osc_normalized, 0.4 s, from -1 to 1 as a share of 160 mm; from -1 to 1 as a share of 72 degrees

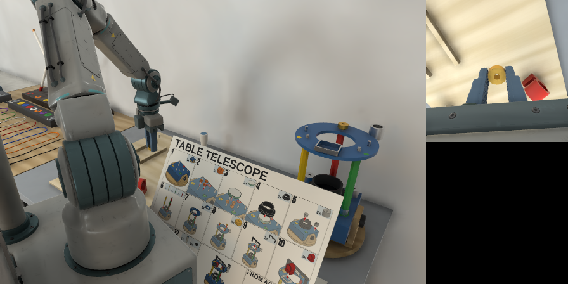R 362 388 118, 0 1 -100, -10 -99 -1, 23. Base. Camera -87 -481 619, 56 69 -45, 78 -63 1

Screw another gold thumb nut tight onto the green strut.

[0.268, -0.455, 0.260, 0.002, 0.000, 0.047, 0.73, 0.000, 0.000, 0.000]
